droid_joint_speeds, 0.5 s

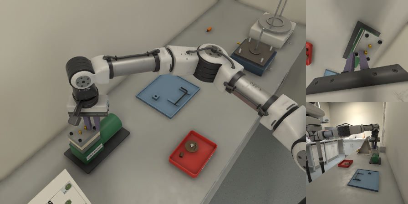R joints 19 95 -85 74 94 -97 -69, 818 189 144, -2 0 -100, 82 57 -2, 15. Torso joints 612. Base. Camera 379 533 866, 36 -55 -75, -82 -57 3

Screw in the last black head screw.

[0.01, -0.04, 0.05, 0.01, -0.06, -0.03, -2.23, 0.87, -0.001, 0.000, 0.000, 0.000]
